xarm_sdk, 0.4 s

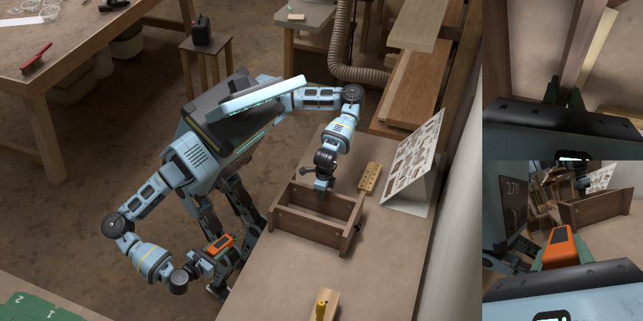R 280 -326 892, 0 100 -8, 100 0 1, 42. L 422 129 874, 1 0 -100, -27 96 0, 18. Base. Camera 1096 -1038 2312, -51 53 -68, 75 66 -5
right.set_servo_cartesian([280.3, -325.7, 891.7, 174.8, -85.5, 95.0])
right.set_gripper_position(323)
left.set_servo_cartesian([422.1, 129.2, 873.7, -180.0, 0.6, -164.0])
left.set_gripper_position(141)
base.move(0.0, 0.0, 0.0)

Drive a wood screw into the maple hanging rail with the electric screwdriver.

right.set_servo_cartesian([280.4, -325.5, 892.5, 174.0, -85.9, 95.7])
right.set_gripper_position(249)
left.set_servo_cartesian([422.2, 129.3, 872.7, -179.6, 0.2, -163.6])
left.set_gripper_position(295)
base.move(-0.1, 0.1, 0.0)
